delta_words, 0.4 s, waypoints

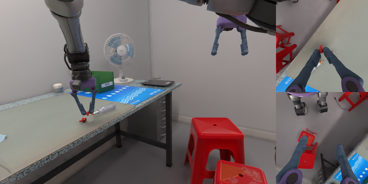R 325 26 608, -9 98 -20, -97 -4 22, 84. L -202 213 582, 2 100 -1, -93 1 -37, 10. Camera 272, -1 25 97, 100 5 0

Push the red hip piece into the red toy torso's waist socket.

R left 40 down 9 near 22 tipnear 15 cw 27 tipleft 3 close 13 L right 42 up 33 near 11 tipaway 1 ccw 12 tipright 7 close 9
